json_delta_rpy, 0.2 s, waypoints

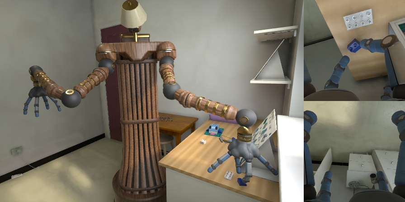R 230 -702 286, 0 0 -100, 98 17 0, 195, tips 0 -110 179, 109 0 179, 0 109 179, -109 0 179. L 806 460 48, 0 0 -100, -98 21 0, 43, tips 0 31 178, 146 0 157, 0 -31 179, -146 0 158. Base. Camera 1487 -11 566, -98 8 -20, 9 100 -4

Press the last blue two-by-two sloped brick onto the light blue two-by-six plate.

{"right": {"position": {"x": 0.1, "y": 0.2, "z": 0.1}}, "left": {"position": {"x": 0.4, "y": -0.1, "z": -1.7}, "thumb": {"thumb_x": 0.0, "thumb_y": 0.1, "thumb_z": 0.0}, "index": {"index_x": -0.3, "index_y": 0.0, "index_z": 0.3}, "middle": {"middle_x": -0.1, "middle_y": -0.1, "middle_z": 0.0}, "ring": {"ring_x": 0.4, "ring_y": 0.0, "ring_z": 0.5}}, "base": {"forward": 0.1, "left": -0.1, "turn_left": 0.0}}
